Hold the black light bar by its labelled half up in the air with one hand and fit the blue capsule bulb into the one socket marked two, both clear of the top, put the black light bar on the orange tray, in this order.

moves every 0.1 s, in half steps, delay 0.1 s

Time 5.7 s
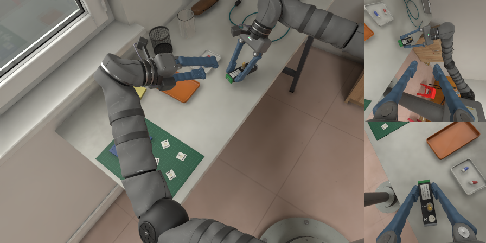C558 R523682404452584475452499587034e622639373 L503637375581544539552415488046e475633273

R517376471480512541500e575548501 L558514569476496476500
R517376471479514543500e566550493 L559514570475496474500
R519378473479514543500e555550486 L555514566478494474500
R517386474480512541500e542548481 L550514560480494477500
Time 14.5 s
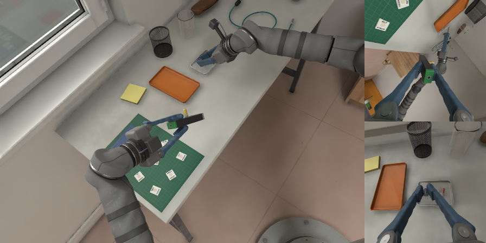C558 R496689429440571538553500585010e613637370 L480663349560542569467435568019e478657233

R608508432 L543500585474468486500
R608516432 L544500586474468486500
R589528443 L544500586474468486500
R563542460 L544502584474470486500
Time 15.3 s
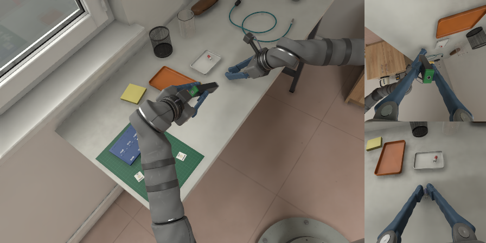C558 R519696414440571537553500585010e641646375 L495663377543555571435464567019e483658256

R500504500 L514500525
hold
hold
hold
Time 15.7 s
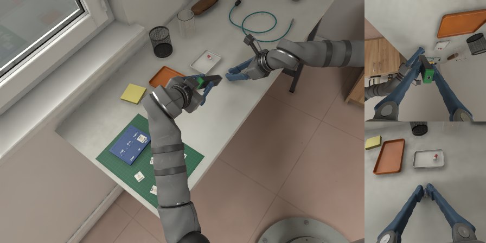C558 R519696414440571537553500585010e641646375 L497663382540558571430469564019e484657259

R500504500500500500510
R500504500500500500507
hold
hold
hold
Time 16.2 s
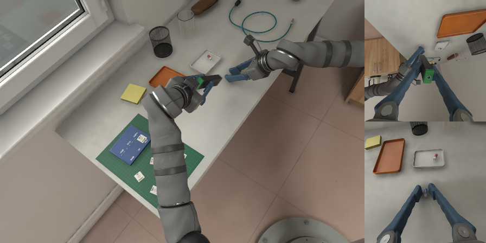C558 R519697414440571537553500585017e641646375 L497663382540558571430469564019e484658259

R498492501497500497500
R500482500496500493500
R498482501491500484500
R500490500485502474500
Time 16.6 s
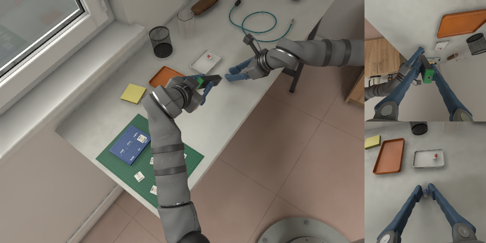C558 R519695415441573536553500585017e639643376 L497663382540558571430469564019e484657259

R500498500477502465500
R502500499474502459500
R502500499473500457500
R502500499473500457500
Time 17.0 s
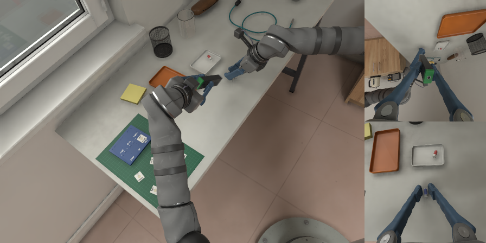C558 R519695415458587527554500584017e626633378 L497663382540558571430469564019e484657259

R502500499474502459500
R503498497476502460500
R503498497481502466500
R502496499486502475500
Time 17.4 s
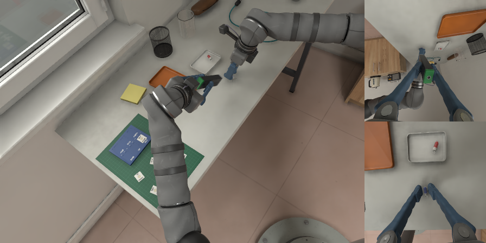C558 R520695415480597513554500584017e607623372 L497663382540558571430469564019e484657259

R502498499492500485500
R502498499496500493500
hold
hold
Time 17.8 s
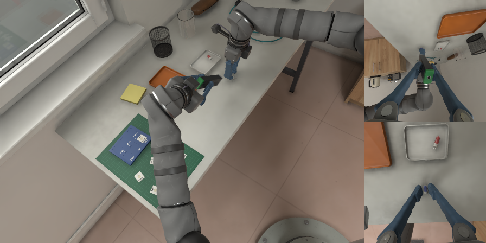C558 R520695414488599507554500584017e599620368 L497663382540558571430469564019e484657259

hold
R498508501
R498516501
R498522501
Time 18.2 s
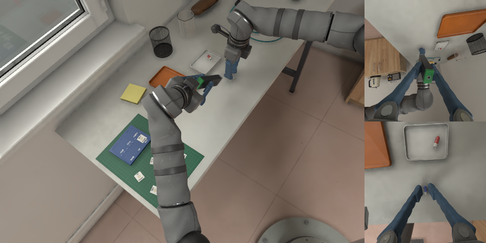C558 R520696414489599507554500584017e599620367 L497663382540558571430469564019e484658259

R498520501
R498514501
R500508500
hold
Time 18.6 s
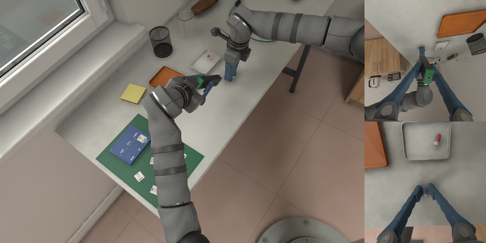C558 R520699414488599507554500584017e597621366 L497663382540558571430469564019e484658259

hold
hold
R500500500500500500483
hold
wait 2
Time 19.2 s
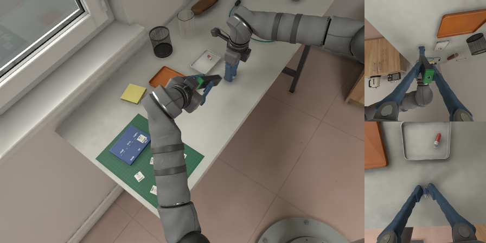C558 R520699414488599508554500584012e598621366 L497663382540558571430469564019e484658259

hold
hold
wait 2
R500484500
R497466500498502501500
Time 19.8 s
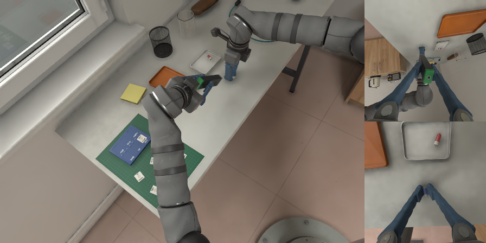C558 R520698414488599507554500584010e598621366 L497663382540558571430469564019e484658259

R488442495495504510500
R477428489489508518500
R464430484481512527500
R456438480477516534500
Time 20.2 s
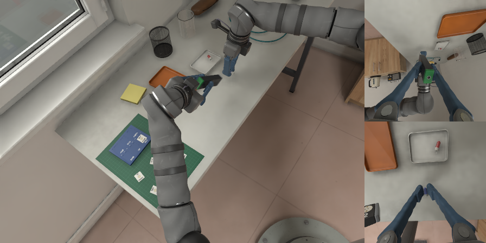C558 R516688413481598503557508582010e602618370 L497663382540558571430469564019e484658259

R452448479475516538500
R450452477475516538500
R450452477475516538500
R449452478475516538500
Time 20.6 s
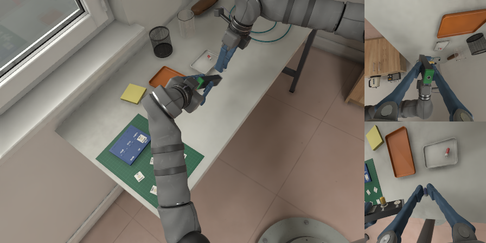C558 R508679409460591492560532573010e607620373 L497663382540558571430469564019e484658259

R449452478475516538500
R453456477476516537500
R456466472479514534500
R464478462483512529500
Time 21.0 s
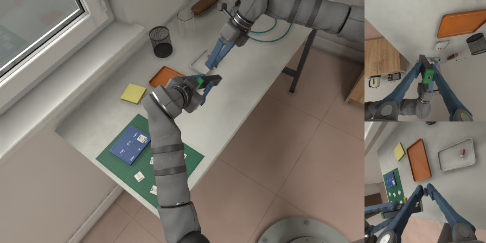C558 R500671405441579485557554561010e611625374 L497663382540558571430469564019e484658259

R474496459487508519500
R487508461
R493512471e509530492
hold
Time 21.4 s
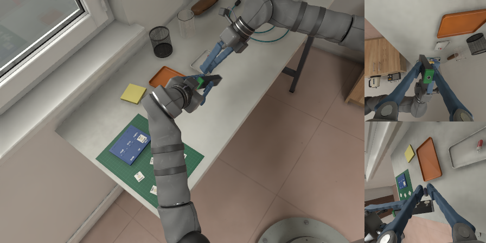C558 R497672399434573484555562556010e615632373 L497663382540558571430469564019e484658259

hold
R500500500500500500500
hold
R500500500
R503502497
R506502495502502499500
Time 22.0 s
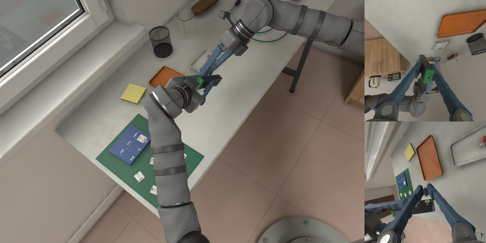C558 R496672398434573483555562556010e615633373 L497663382540558571430469564019e484658259

R509502492
R508502491502502499500
R506502492
R506502495
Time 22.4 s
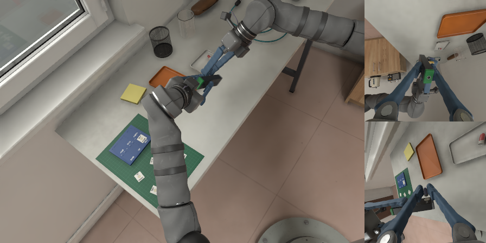C558 R498672397434574485556561556010e617634373 L497663382540558571430469564019e484658259

R505500496
R505500496
R503502495
L498500501500498500500
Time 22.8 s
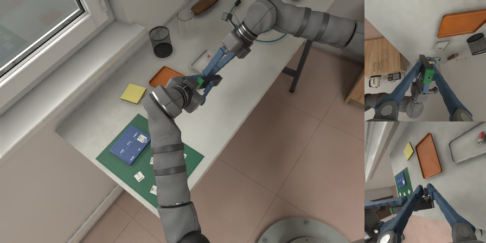C558 R498672396434574485556561556010e618635373 L498663381541558571430470565019e484657259

hold
L498498501
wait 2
R503500495
R509502489499500498500
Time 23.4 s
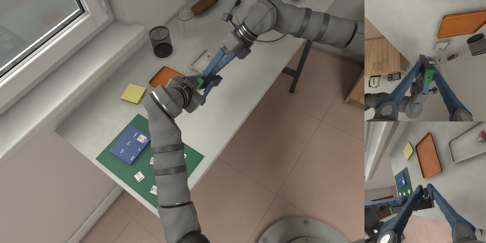C558 R498672396434574485556561556010e618635374 L498663381540558571430470565019e483657259

R512504484497502497500
R514506482493502495500
R514506480492502494500
R514506477489502494500
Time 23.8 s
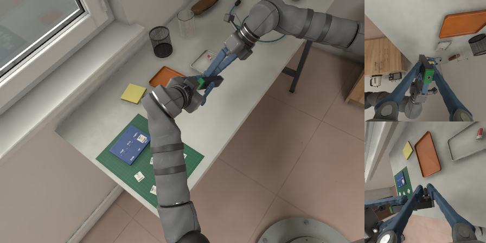C558 R500673394435574485557561555010e620636374 L498664381542559569430472566019e483657259

R516508475489502494500
R514508477490500495500
R511506477
R507504481495498497500
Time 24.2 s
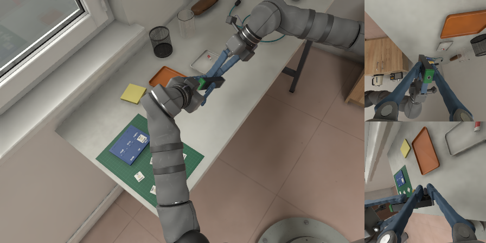C558 R502674393436575484560562551010e621636374 L499664380544559568431473568019e483656259

R499502490499496498500
R493500501504496502500
R488496508507494505500
R486496512508494506500
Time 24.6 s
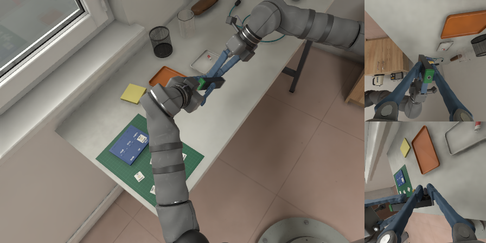C558 R501673393436575484559562552010e620636374 L499663380543559568431472567019e483657259

R488496511507494505500
R489496509505496503500
R494496508
hold
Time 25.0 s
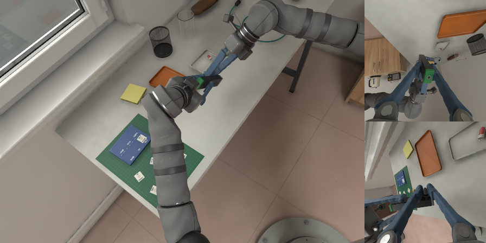C558 R499673395434574485555561556010e619635374 L497663382540558571430470564019e484658259

hold
hold
R500500500501502502510
R500500500501502502508
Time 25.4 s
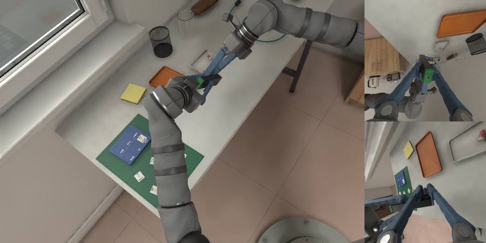C558 R499672395434574485555561557010e619635374 L497663382540558571429469564019e484658259

R500500500500500500500
hold
hold
hold
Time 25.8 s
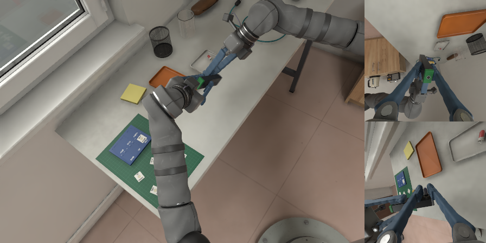C558 R499672395434574485555561557018e619635374 L498663382540558571429470564019e484658259

R501500502
R501494507
R502488511
R504474523501502504500 L500498500500502506500
R504462529499504508500 L499496498499502511500
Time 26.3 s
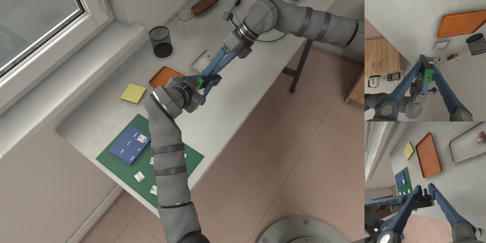C558 R499671396434574485555561557018e619634374 L497663382540558571430470564019e484657259

R503454527497508505500 L500490497499504520500
R498456515494510500536 L502486496497506530500e485478508
R493462498492514491500 L502482496495508537500
R490468485491518484500 L503480495494508542500
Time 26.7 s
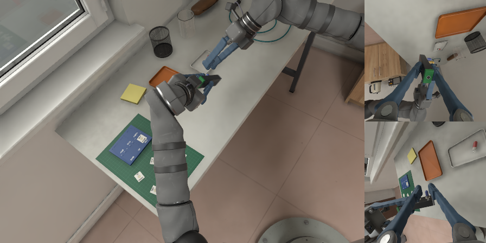C558 R499664400432572487556563553018e619631376 L497662381534563570436462566019e481654260

R489470478488520481500 L500480494494508545500
R489470475487518479500 L501480492494508545500
R492468475484518479500 L502480493494510545500
R495466473481516479500 L502480493494510545500
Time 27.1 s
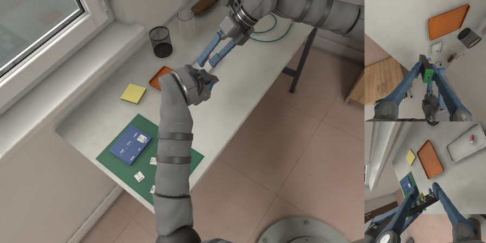C558 R498659397438578489568560542054e614624376 L498658380519573566451449570019e477646262

R499466472481514479500 L502480493496510546500e471436515
R500466470480512480500 L503480495496510546500e469430514
R503464468480512480500 L503480495496508546500e468418515
R505464466477510480500 L502480493494508545500e471412515
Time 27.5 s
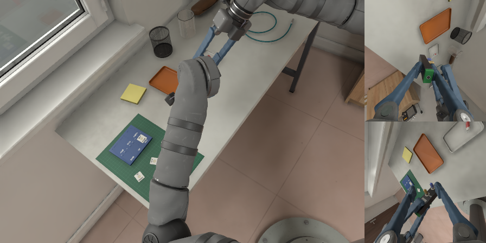C558 R497653392447583484578555529054e608616374 L498655379502577563470440574019e472635265

R509464465477508480500 L502482493494508545500e473404518
R512464465477506480500 L503482492494510545500e477402520
R514464461477504480500 L503482492494510545500e486400523
R517466461476502481500 L503482492494510545500e491400526
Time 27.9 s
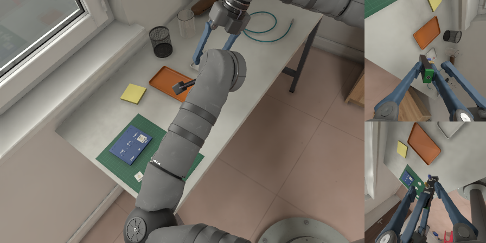C558 R499647386456586475585549518054e603609373 L499652378484577562491437577019e468619268

R518468460476500479500 L502484493494508542500e498408528
R517474461476500479500 L502486493493508538500e504418529
R509490462481498482500 L502488496494506529500e507436523
R502508466487498488500 L500492497497504521500e506452516
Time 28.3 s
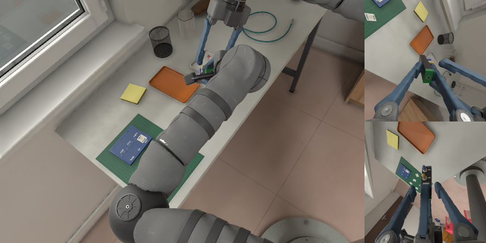C558 R501642379466587463591541511054e598602369 L499650377468573561510439579019e468605272

R496522474
R494522484
R495516491499500498500 L502500499498500501500
hold
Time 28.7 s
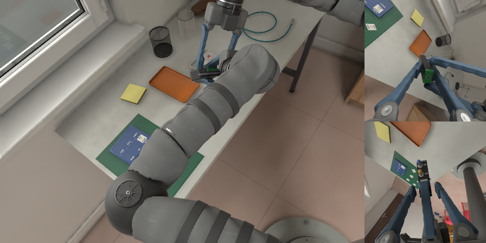C558 R501645375469586459592538510054e596604368 L499649376464571560516441579019e468601273

hold
R500500500
R500500500500500500460
R500500500500500500460
R500500500500500500460
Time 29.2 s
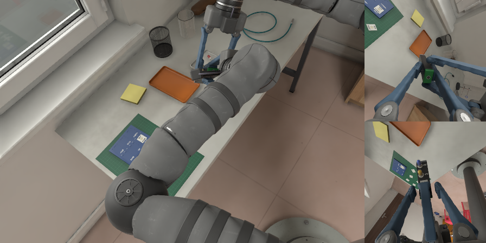C558 R501645375470586459592537510054e595604367 L499649376464571560516441579019e469601274

hold
R500500500500500500462
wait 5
L500498500500500500527
hold
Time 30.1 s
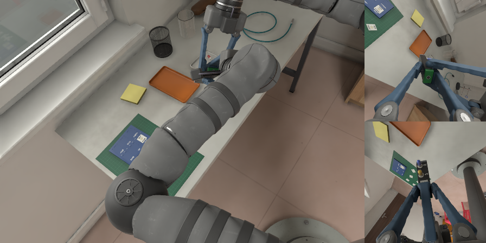C558 R501645375470586459592537510034e595604367 L499649376464571560516441579019e469601274

hold
hold
hold
hold
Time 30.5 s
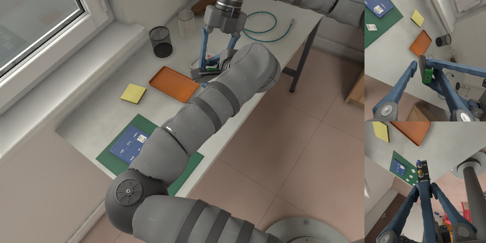C558 R501645375470586459592537510034e595604367 L499649376464571560516441579046e469601274

R497504503 L503496497
R492514509 L508486491e500472497
R486528515503498500500 L515466481e500442494
R480540523507498502500 L526440469e502416490
R476544527515494502500 L514432456e495424473
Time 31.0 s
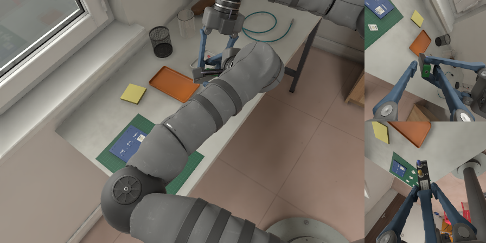C558 R499649377470586460592537511034e591603364 L501644374464571560516441579046e469593273

R474544531527488506500 L482440441e480450441
R472544532536484508500 L444460430e466480410
R471544534540482510500 L418474425e460500388
R471544534540482510500 L410482428e465508382
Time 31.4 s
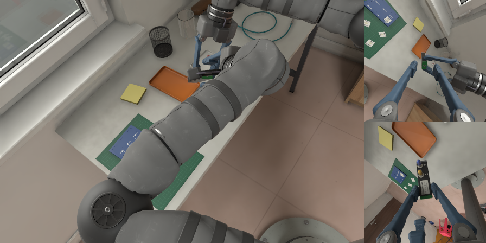C558 R495657382469591473589537525034e588604360 L495635363464571560516441579046e464587260

R469542535543480510500 L409486430e472512383
R469542535543480510500 L420488443e481512400
R469542535543480510500 L440492457e488510426
R469542535543480510500 L462496472e493506453
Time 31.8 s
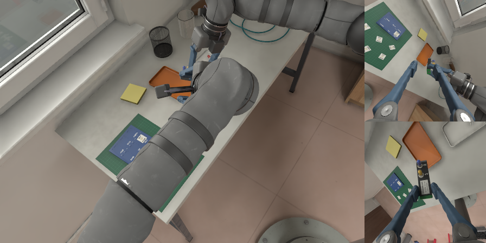C558 R490665388467594492583533544034e588608360 L481633353464571560516441579046e460589243

R469540535543480510500
R469540535543480510500 L492498494
R469540535542480511500
R469542535542480511500
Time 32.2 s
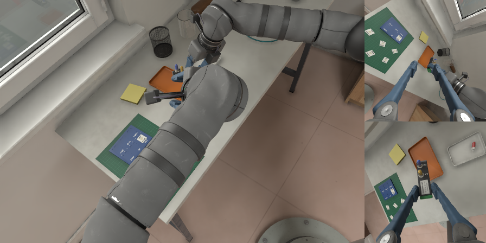C558 R484671394461592511575524561034e589613360 L479633351464571560516441579046e460590240

R471542534542480511500
R471540534542482511500
R472540532540482510500
R473542529538482509500
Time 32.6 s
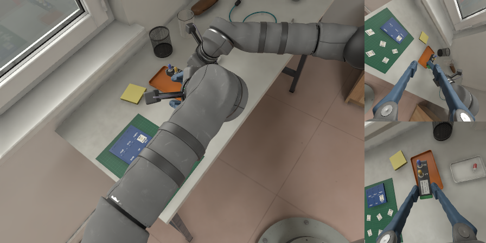C558 R480679400454584528567512574034e590620360 L479633351464571560516441579046e460590240

R473546527536484508500e499528490
R479548521528488507500e495522488
R488548513518492505500e494516487
R495540507
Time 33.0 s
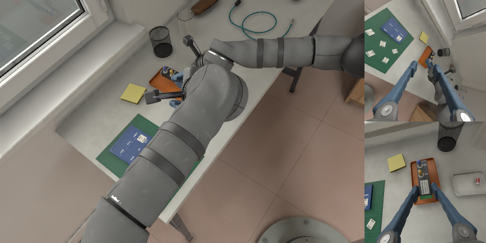C558 R476687404448577538560501580034e589624358 L479633351464571560516441579046e460590240

hold
R500510500
hold
hold
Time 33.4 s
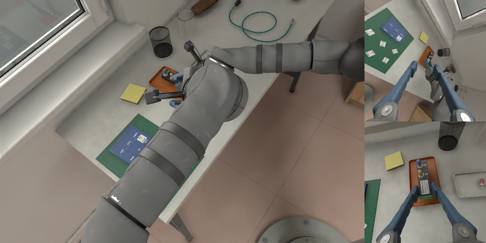C558 R476690404447576539560500580034e589625357 L479633351464571560516441579046e460590240

R499514498500500497500
R497528497499502496500
R499534496
R499528498
R500516500
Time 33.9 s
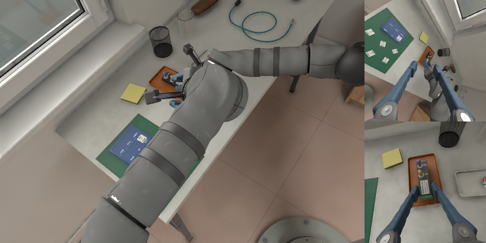C558 R475694404449577538560500580034e586627353 L479633351464571560516441579046e460590240

hold
hold
hold
R500502500500500500516
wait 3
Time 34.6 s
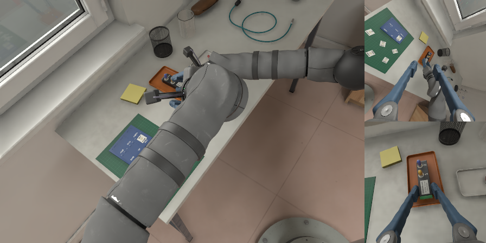C558 R475695404449577539560500580034e585627352 L479633351464571560516441579046e460590240

hold
hold
R502494499
R505482496
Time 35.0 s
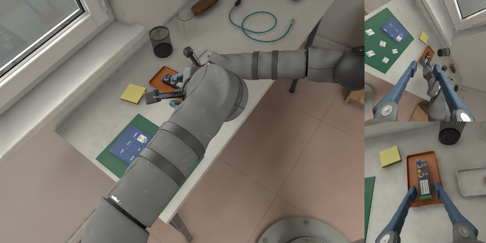C558 R475695404449577539560500580050e586627352 L479633351464571560516441579046e460590240

R510460494
R516434488
R527414482
R540404473
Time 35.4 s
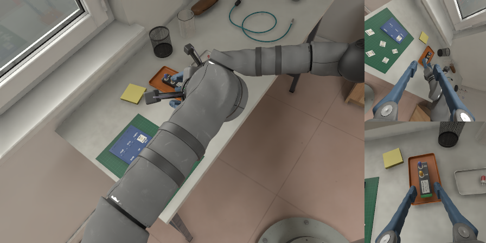C558 R477688402449577539560500580050e592623361 L479633351464571560516441579046e460590240

R552404468
R557408465
R553422469
R541442477
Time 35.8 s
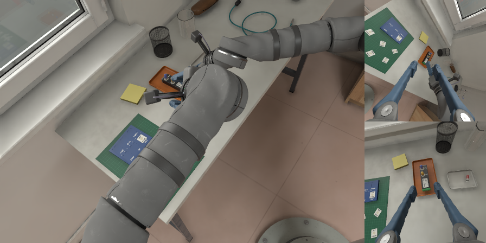C558 R485672397449576539560499580050e603614372 L479633351464571560516441579046e460590240

R526466485
hold
R505494496
hold
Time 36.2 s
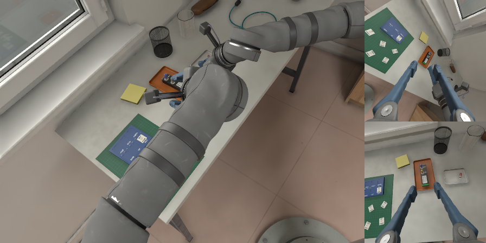C558 R490666394449577539560500580050e606611374 L479633351464571560516441579046e460590240

hold
hold
hold
hold
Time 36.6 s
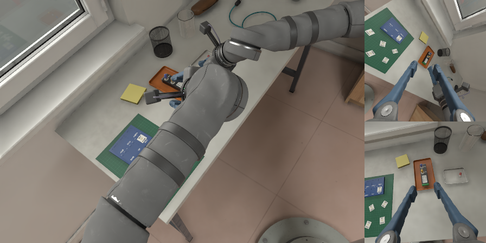C558 R490666394449577539560500580050e606611374 L479633351464571560516441579046e460590240

hold
hold
hold
hold
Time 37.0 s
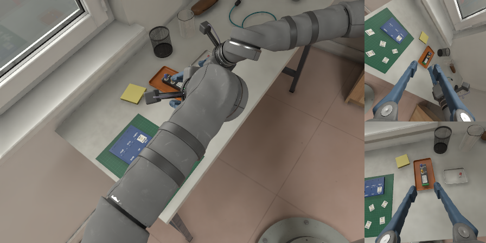C558 R490666394449577539560500580050e606611374 L479633351464571560516441579046e460590240

hold
